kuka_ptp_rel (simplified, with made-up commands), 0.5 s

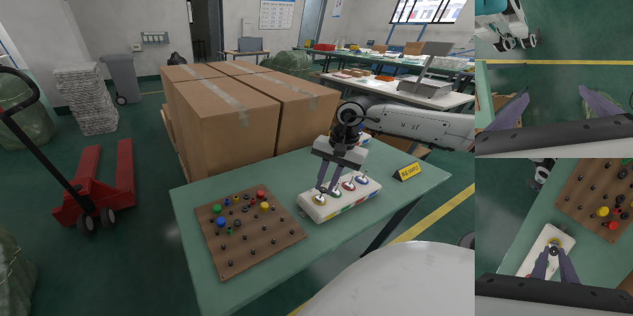R joints 72 98 -76 106 -89 85 -96, 328 -526 96, 0 0 -100, 97 25 0, 24. L joints 141 60 -124 101 -65 97 -144, 417 342 281, 0 0 -100, 0 100 0, 128. Torso joints 352. Base. Camera 141 -50 528, 66 -46 -59, -58 -82 0

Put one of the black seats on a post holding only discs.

R: PTP_REL {A1 -3.05, A2 -0.68, A3 -2.95, A4 -0.54, A5 -1.43, A6 -5.82, A7 0.17}
R: GRIP(18.0)
